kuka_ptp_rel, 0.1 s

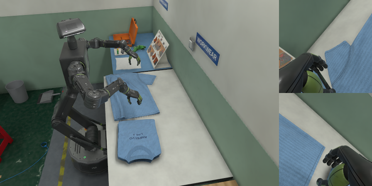R joints 88 73 -108 130 41 -58 70, 418 -261 148, 0 0 -100, 100 6 0, 43, tips 15 19 124, 21 76 125, 4 77 125, -13 77 122, -28 79 109. L joints 36 62 -37 106 60 -62 14, 499 316 146, -1 1 -100, -95 32 1, 57, tips 15 -11 125, 21 -82 126, 4 -83 125, -12 -83 122, -28 -86 109. Torso joints 453. Base. Camera 289 -1471 1173, 11 78 -61, 99 -16 -2

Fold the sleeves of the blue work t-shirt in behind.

R: PTP_REL {A1 -0.05, A2 -2.13, A3 0.66, A4 -3.48, A5 1.53, A6 0.94, A7 -1.30}
R: GRIP(35.8)
R: SET_thumb({thumb_x -1.0, thumb_y -18.6, thumb_z 4.1})
R: SET_index({index_x 0.0, index_y 11.2, index_z 1.8})
R: SET_middle({middle_x 0.0, middle_y 4.5, middle_z 1.8})
L: PTP_REL {A1 2.43, A2 -3.09, A3 -0.78, A4 -3.72, A5 -0.02, A6 -0.51, A7 -2.86}
L: GRIP(57.5)
